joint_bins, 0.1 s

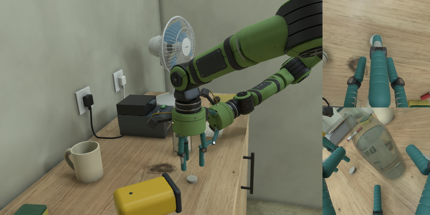R joints 42 14 -71 73 -40 -5 -95, 595 118 71, 64 75 -17, 76 -65 0, 102. L joints 95 39 -121 73 -77 64 67, 558 278 62, 1 0 -100, -60 80 -1, 44. Torso joints 797. Camera 386 906 454, 34 -88 -34, -94 -33 -8

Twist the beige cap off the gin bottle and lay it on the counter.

131 139 123 143 134 121 128 255 135 129 127 130 132 133 127 112 127
